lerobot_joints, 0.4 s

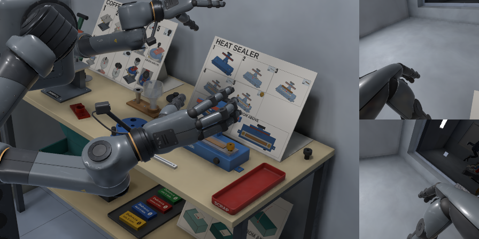R joints -51 17 48 121 -16 37 150, 272 -539 504, 84 52 15, 45 -83 34, 96, tips 17 -13 122, 29 106 123, 6 107 125, -18 107 121. L joints 19 28 -45 123 -46 -51 41, 564 24 448, 90 8 -43, -41 46 -79, 96, tips 17 13 122, 29 -106 123, 6 -107 125, -18 -107 121. Torso joints 776. Base. Camera -170 -1378 1001, 37 79 -50, 91 -41 2
{"right_j1.pos": -51.0, "right_j2.pos": 17.2, "right_j3.pos": 48.2, "right_j4.pos": 121.1, "right_j5.pos": -15.6, "right_j6.pos": 37.2, "right_j7.pos": 150.4, "right_grip.pos": 100, "right_thumb_x.pos": 16.8, "right_thumb_y.pos": -12.7, "right_thumb_z.pos": 121.9, "right_index_x.pos": 29.1, "right_index_y.pos": 105.9, "right_index_z.pos": 123.5, "right_middle_x.pos": 5.6, "right_middle_y.pos": 107.0, "right_middle_z.pos": 124.6, "right_ring_x.pos": -18.0, "right_ring_y.pos": 106.8, "right_ring_z.pos": 121.1, "left_j1.pos": 19.3, "left_j2.pos": 27.8, "left_j3.pos": -45.4, "left_j4.pos": 123.3, "left_j5.pos": -46.1, "left_j6.pos": -51.4, "left_j7.pos": 41.2, "left_grip.pos": 100, "left_thumb_x.pos": 16.9, "left_thumb_y.pos": 12.7, "left_thumb_z.pos": 121.9, "left_index_x.pos": 29.1, "left_index_y.pos": -106.1, "left_index_z.pos": 123.5, "left_middle_x.pos": 5.6, "left_middle_y.pos": -107.0, "left_middle_z.pos": 124.6, "left_ring_x.pos": -18.0, "left_ring_y.pos": -107.0, "left_ring_z.pos": 121.0, "t1.pos": 775.7, "forward.pos": 0.0, "left.pos": 0.0, "turn_left.pos": 0.0}

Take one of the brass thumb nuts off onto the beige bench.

{"right_j1.pos": -51.0, "right_j2.pos": 17.2, "right_j3.pos": 48.2, "right_j4.pos": 121.1, "right_j5.pos": -15.5, "right_j6.pos": 37.1, "right_j7.pos": 150.4, "right_grip.pos": 100, "right_thumb_x.pos": 16.8, "right_thumb_y.pos": -12.7, "right_thumb_z.pos": 121.9, "right_index_x.pos": 29.1, "right_index_y.pos": 105.9, "right_index_z.pos": 123.5, "right_middle_x.pos": 5.6, "right_middle_y.pos": 107.0, "right_middle_z.pos": 124.6, "right_ring_x.pos": -18.0, "right_ring_y.pos": 106.8, "right_ring_z.pos": 121.1, "left_j1.pos": 6.0, "left_j2.pos": 18.4, "left_j3.pos": -41.8, "left_j4.pos": 126.4, "left_j5.pos": -35.0, "left_j6.pos": -72.7, "left_j7.pos": 41.9, "left_grip.pos": 100, "left_thumb_x.pos": 16.8, "left_thumb_y.pos": 12.6, "left_thumb_z.pos": 122.0, "left_index_x.pos": 29.1, "left_index_y.pos": -105.9, "left_index_z.pos": 123.5, "left_middle_x.pos": 5.6, "left_middle_y.pos": -106.9, "left_middle_z.pos": 124.6, "left_ring_x.pos": -18.0, "left_ring_y.pos": -107.0, "left_ring_z.pos": 121.0, "t1.pos": 775.7, "forward.pos": 0.2, "left.pos": 0.0, "turn_left.pos": 0.0}
